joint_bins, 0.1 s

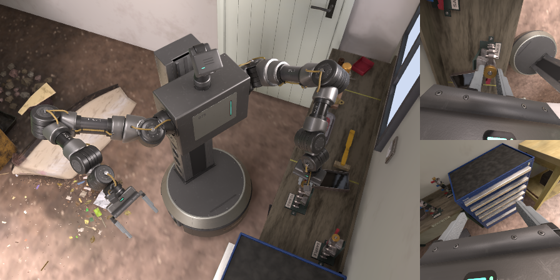R joints 62 129 -51 144 -28 6 -62, 352 -467 334, 83 20 -52, 20 -98 -6, 110. L joints 126 13 -128 99 -57 31 -74, 537 147 203, 0 1 -100, -92 -39 0, 27. Torso joints 598. Base. Camera 891 -505 1560, -46 29 -84, 57 82 -4

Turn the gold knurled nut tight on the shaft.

128 128 127 128 128 128 127 255 127 128 129 128 127 127 121 39 129 128 128 128
